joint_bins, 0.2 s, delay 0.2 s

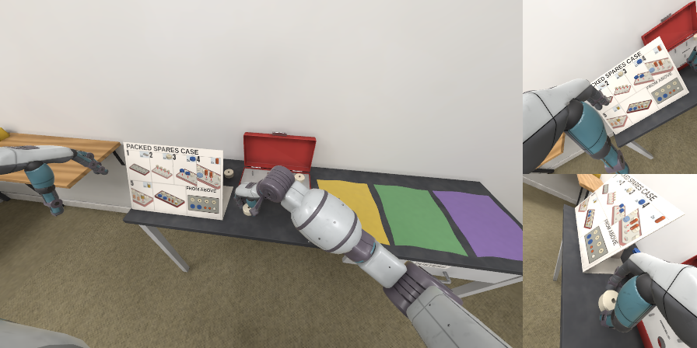R joints 54 22 -56 112 37 -74 10, 574 122 876, 0 0 -100, 57 82 0, 40, tips 21 28 153, 31 88 155, 6 89 154. L joints -7 53 54 131 69 -91 9, 421 551 1114, 0 0 -100, -100 0 0, 119, tips 21 13 152, 30 -130 154, 6 -130 154. Torso joints 515. Base. Head 8 45. Camera 171 12 1489, 70 10 -71, 14 -99 0

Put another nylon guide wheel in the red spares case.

134 132 130 118 139 134 119 56 128 128 128 128 128 128 128 128 128 128 128 128 128 128 128 128 255 128 128 128 128 128 128 128 128 128 128 128 128 128 128 128
